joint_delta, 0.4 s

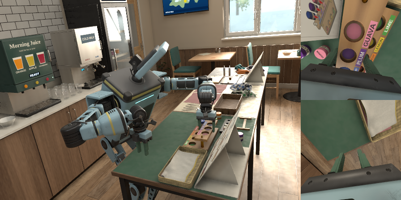R joints 121 66 -83 128 96 -97 -28, 400 -287 134, -1 -1 -100, 100 1 -1, 41. L joints 117 39 -88 104 88 -91 -10, 503 170 79, 0 0 -100, -97 -25 0, 73. Torso joints 368. Base. Camera 1185 -988 769, -66 67 -33, 74 66 -12

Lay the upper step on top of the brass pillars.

L499501500500499500505517 B500500500
